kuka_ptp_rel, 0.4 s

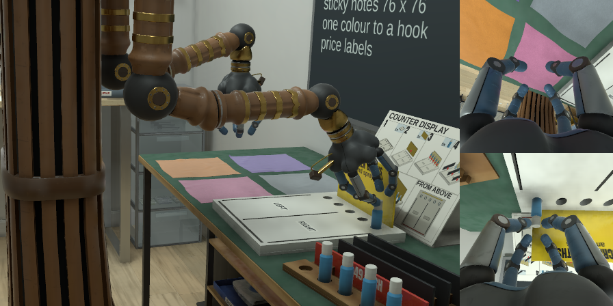R joints 13 -8 -18 100 -8 -57 -38, 637 -190 117, 59 -3 -81, 58 71 40, 36, tips 0 -28 179, 27 1 179, 0 28 179, -28 0 179. L joints 9 -6 4 115 0 -108 152, 470 331 178, 0 0 -100, 97 -26 0, 60, tips 0 40 179, 40 0 179, 0 -40 179, -40 0 179. Torso joints 642. Base. Camera -239 -1459 548, 35 91 -23, 94 -35 4

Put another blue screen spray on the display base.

R: PTP_REL {A1 3.88, A2 -4.80, A3 1.78, A4 8.70, A5 4.85, A6 -3.24, A7 -9.54}
R: GRIP(36.1)
L: GRIP(60.3)
